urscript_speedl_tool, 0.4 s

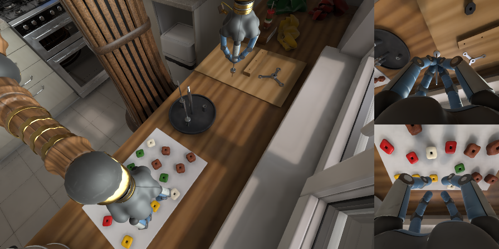R -179 544 67, 0 100 0, 99 0 13, 41, tips 0 -30 179, 30 0 179, 0 30 179, -30 0 179. L 142 474 581, 0 100 0, 25 0 97, 0, tips 0 11 179, 10 0 179, 0 -8 179, -9 0 179. Camera 637, -10 86 51, 99 11 0

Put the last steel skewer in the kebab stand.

speedl(in_tool([0.000, -0.001, 0.000, 0.00, 0.00, 0.00]), a=5) # right
rq_move(201) # right
set_thumb([0.000, 0.000, 0.000]) # right
set_index([0.000, 0.000, 0.000]) # right
set_middle([0.000, 0.000, 0.000]) # right
set_ring([0.000, 0.000, 0.000]) # right
speedl(in_tool([0.110, -0.200, -0.007, 0.00, 0.00, 0.35]), a=5) # left
rq_move(255) # left
set_thumb([0.000, 0.000, 0.000]) # left
set_index([0.000, 0.000, 0.000]) # left
set_middle([0.000, 0.000, 0.000]) # left
set_ring([0.000, 0.000, 0.000]) # left
